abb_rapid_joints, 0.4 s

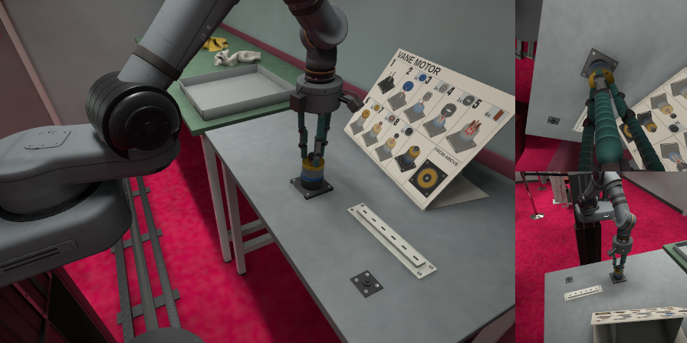R joints 17 -30 40 98 -13 49 -159, 594 43 103, 0 0 -100, 35 94 0, 35. Torso joints 833. Base. Camera 209 -477 535, 32 73 -60, 90 -43 -5
MoveAbsJ [16.7,-29.8,39.9,97.9,-13.2,49.1,-159.2], vmax, fine, tool0;
g_MoveTo 34.9;
Set_torso [832.6];
Set_base [0.0,0.0,0.0];

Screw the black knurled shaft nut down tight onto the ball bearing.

g_MoveTo 17.0;
Set_base [0.0,0.2,0.0];
